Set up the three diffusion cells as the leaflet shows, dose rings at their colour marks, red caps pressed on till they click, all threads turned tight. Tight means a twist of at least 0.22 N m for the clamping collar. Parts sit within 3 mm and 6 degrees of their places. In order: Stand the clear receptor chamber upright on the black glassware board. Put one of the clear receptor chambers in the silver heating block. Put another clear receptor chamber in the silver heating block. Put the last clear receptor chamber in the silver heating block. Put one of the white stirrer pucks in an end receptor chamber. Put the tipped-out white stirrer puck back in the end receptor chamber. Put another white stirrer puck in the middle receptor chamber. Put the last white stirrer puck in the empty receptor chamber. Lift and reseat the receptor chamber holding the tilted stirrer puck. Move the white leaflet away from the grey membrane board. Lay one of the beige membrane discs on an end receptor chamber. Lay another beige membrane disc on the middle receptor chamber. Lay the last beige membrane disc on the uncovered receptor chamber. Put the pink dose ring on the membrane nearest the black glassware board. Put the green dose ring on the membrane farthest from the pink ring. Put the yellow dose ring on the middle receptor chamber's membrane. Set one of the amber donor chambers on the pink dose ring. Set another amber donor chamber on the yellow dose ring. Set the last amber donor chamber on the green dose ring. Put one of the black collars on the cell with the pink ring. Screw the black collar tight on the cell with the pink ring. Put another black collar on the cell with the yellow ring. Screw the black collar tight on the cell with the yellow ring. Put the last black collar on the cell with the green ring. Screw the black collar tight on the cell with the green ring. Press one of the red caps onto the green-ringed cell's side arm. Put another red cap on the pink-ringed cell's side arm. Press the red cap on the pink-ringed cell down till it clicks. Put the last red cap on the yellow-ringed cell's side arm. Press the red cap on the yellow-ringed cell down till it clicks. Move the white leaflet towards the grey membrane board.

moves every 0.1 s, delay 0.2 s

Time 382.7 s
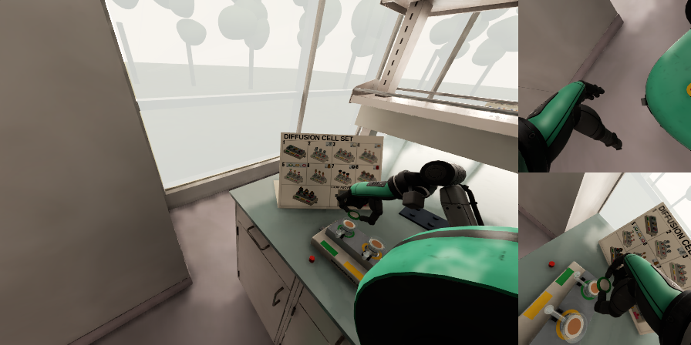C533 R577588338500600499434501575017t517524607i517568608m506544565r490542557l478541552e600589256 L424728205493598481546486412096t515512623i521394624m504394625r487393622l472396602e461602166 E468528

R500500500500499500500
hold
hold
R500506500501500502500
R501513500502500503500
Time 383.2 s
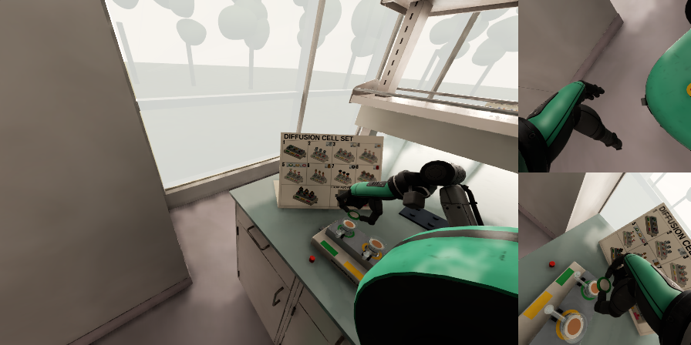C533 R577588338500600499433501574017t517524607i517568608m506544565r490542557l478541552e600589256 L424728205493598481546486412096t515512623i521394624m504394625r487393622l472396602e461602166 E468528

R501515500501500503500
R500513499
R500509500
R500505500
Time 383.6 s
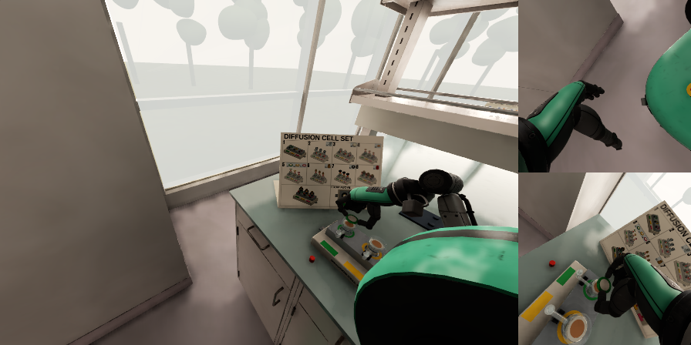C533 R577593338497600501433497574017t517524607i517568608m506544565r490542557l478541552e598591253 L424728205493598481546486412096t515512623i521394624m504394625r487393622l472396602e461602166 E468528

hold
hold
hold
Rt499502499i500498500
Rt501500500i500499500
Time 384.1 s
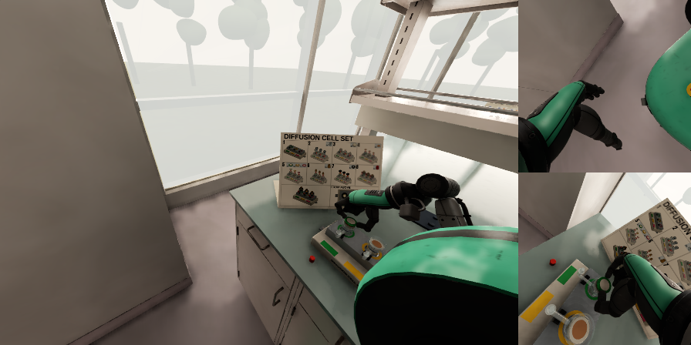C533 R577595338497600501433497574017t517524607i517568608m506544565r490542557l478541552e597592252 L424728205493598481546486412096t515512623i521394624m504394625r487393622l472396602e461602166 E468528

Rt500499500i500501500
Rt500498500i500502499
Rt500497500i500504500
Rt499495500i499506500m500499505r500500502l501498502
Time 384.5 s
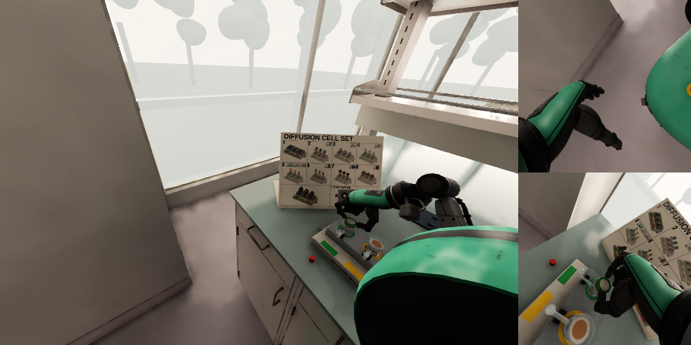C533 R577595338497600501433497574018t517523607i517569608m506544565r490542557l478541552e597592252 L424728205493598481546486412096t515512623i521394624m504394625r487393622l472396602e461602166 E468528

Rt499497500m500500506r500497504l501498503
Rt500499499m500500506r500499506l501498503
Ri500501499m500500505l500500505
Rr500501503
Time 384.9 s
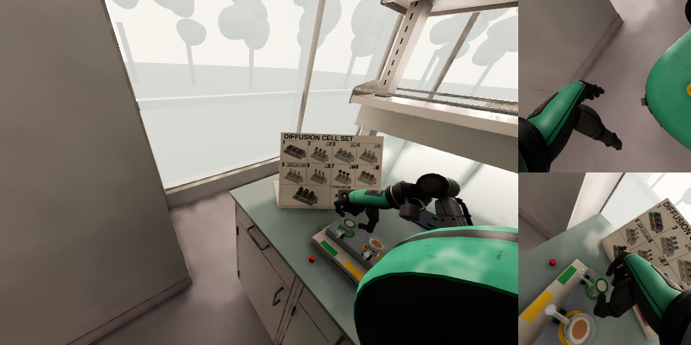C533 R577595338497600501433497574025t516519607i516574608m506544571r490540561l479539555e597592252 L424728205493598481546486412096t515512623i521394624m504394625r487393622l472396602e461602166 E468528

R500496500r500500502
R500490500r500500502l500500501
R500484500
R500482500r500500501
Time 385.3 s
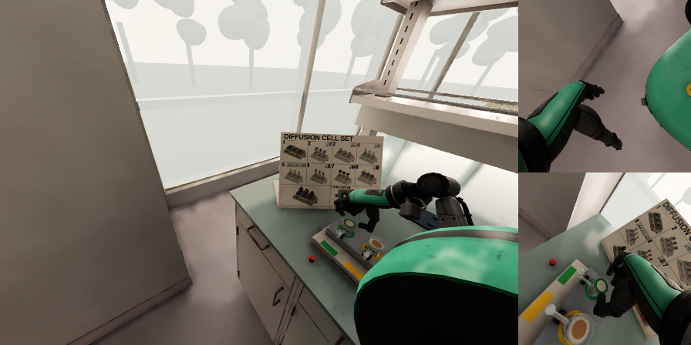C533 R577594338497600501433497574025t517519606i516575607m506543574r490541565l479539559e597592252 L424728205493598481546486412096t515512623i521394624m504394625r487393622l472396602e461602166 E468528

R500484500
R500490500
hold
hold
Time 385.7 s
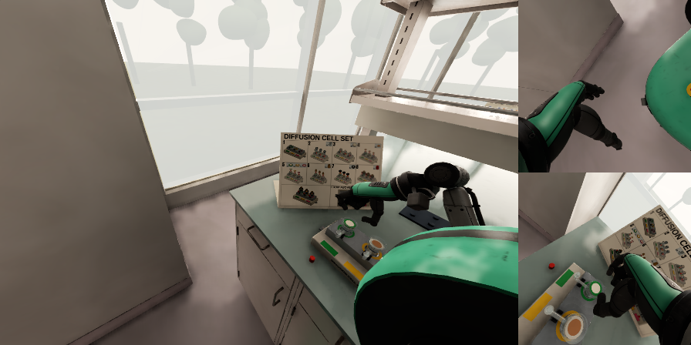C533 R577588338497600501433497574025t517519606i516575607m506544574r490541566l478539559e599590255 L424728205493598481546486412096t515512623i521394624m504394625r487393622l472396602e461602166 E468528

R500500500
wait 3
R501498501500505500500t500499500
R503498503500510500500
R508500509500515500500
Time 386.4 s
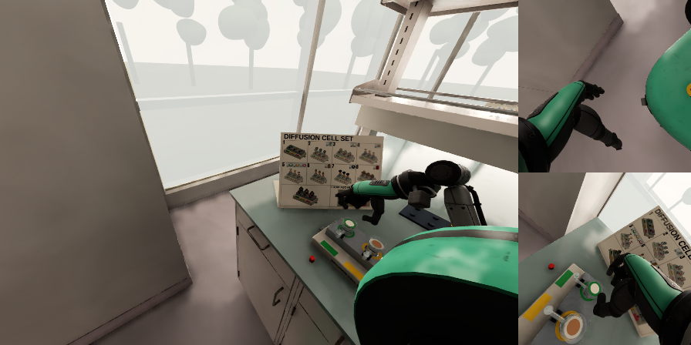C533 R577587338497600501433497574025t517519606i516575607m506544574r490541566l478539559e600590256 L424728205493598481546486412096t515512623i521394624m504394625r487393622l472396602e461602166 E468528

R514504514500518500500
R520509519500520499500
R526513523500520499500
R532516525500520499500
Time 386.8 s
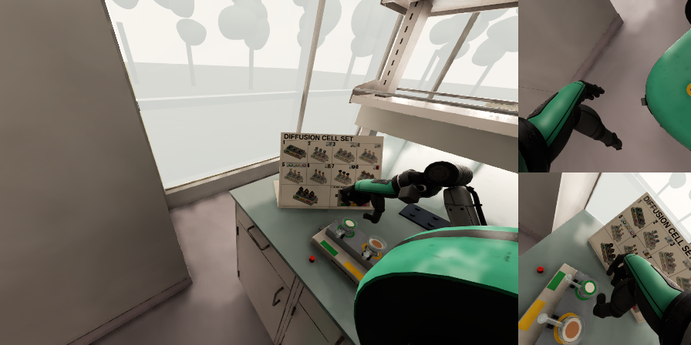C533 R581588342497600501452497588026t517518606i516575607m506544574r490541566l478539559e599591256 L424728205493598481546486412096t515512623i521394624m504394625r487393622l472396602e461602166 E468528

R538518526500520499500
R543520526500520499500
R546520525500520499500
R549520522500520499500
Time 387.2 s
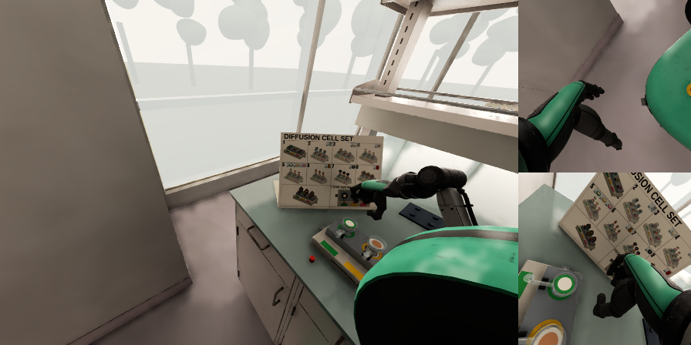C533 R593594351498600501475498597026t517518606i516575607m506544574r490541566l478539559e599590257 L424728205493598481546486412096t515512623i521394624m504394625r487393622l472396602e461602166 E468528

R552518519501519499500
R554516516501519499500
R555514513500519499500
R556513509500519499500
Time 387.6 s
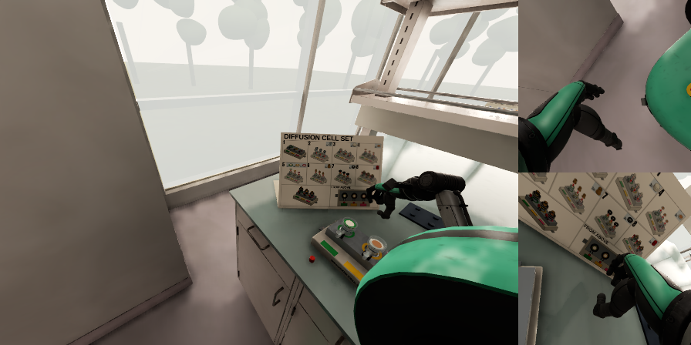C533 R616603361498600501506499600026t517518606i516575607m506544574r490541566l478539559e600589262 L424728205493598481546486412096t515512623i521394624m504394625r487393622l472396602e461602166 E468528

R557511505500519499500
R558508501500519499500
R558505498500519498500
R558504495500519498500
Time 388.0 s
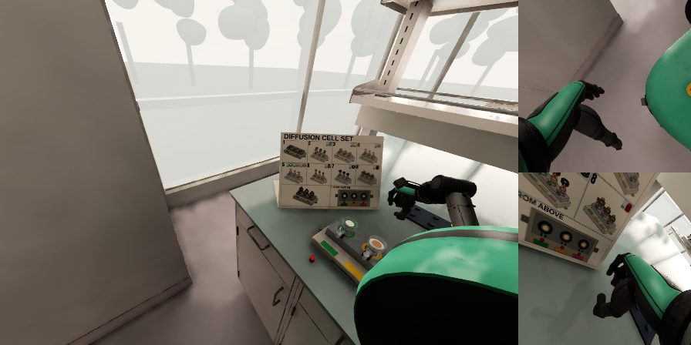C533 R636607364498600501529500596026t517518606i516575607m506544574r490541566l478539559e601587266 L424728205493598481546486412096t515512623i521394624m504394625r487393622l472396602e461602166 E468528

R558502492500520499500
R557500490500520499500
R555498488500520499500
R552497486500520499500
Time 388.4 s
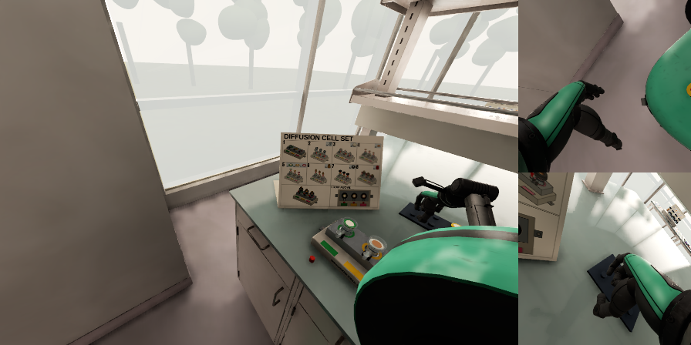C533 R659609362499600501554500584026t517518606i516575607m506544574r490541566l478539559e605582271 L424728205493598481546486412096t515512623i521394624m504394625r487393622l472396602e461602166 E468528

R548496486500520499500
R543497488499520499500
R537498490499520499500
R528499494499517499500
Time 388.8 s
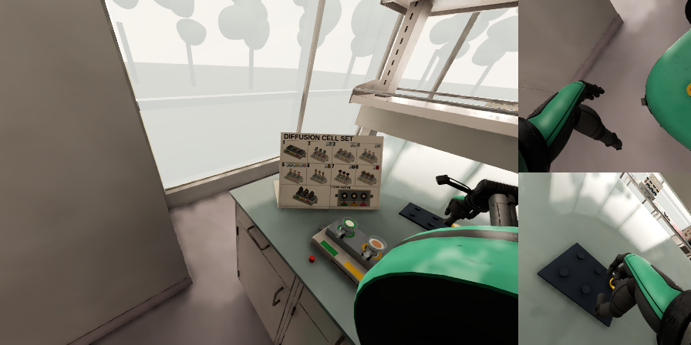C533 R681609356499600501575500566026t517518606i516575607m506544574r490541566l478539559e608575277 L424728205493598481546486412096t515512623i521394624m504394625r487393622l472396602e461602166 E468528

R518500497500512499500
R510500499500507499500
R505500500500504499500
hold
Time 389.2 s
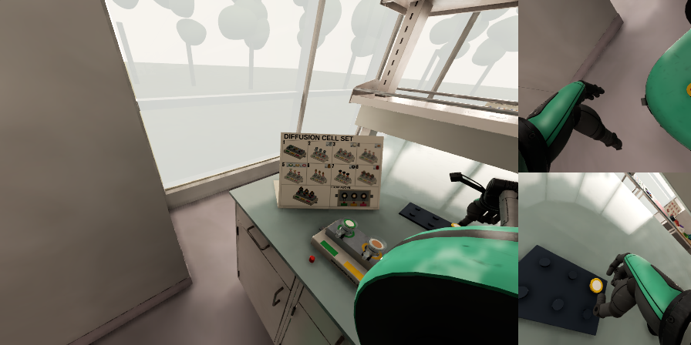C533 R693608353499600500588501547026t517518606i516575607m506544574r490541566l478539559e611566283 L424728205493598481546486412096t515512623i521394624m504394625r487393622l472396602e461602166 E468528

hold
hold
hold
hold
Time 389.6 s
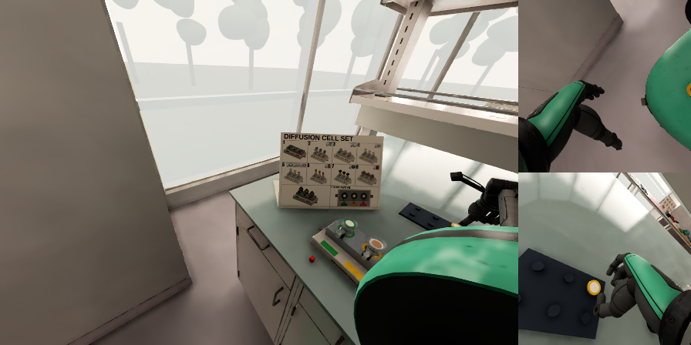C533 R694609353500600500590500544026t517518606i516575607m506544574r490541566l478539559e611565284 L424728205493598481546486412096t515512623i521394624m504394625r487393622l472396602e461602166 E468528

R499505501
R498511502
R498515502
R499515501
R499514500
R499511500
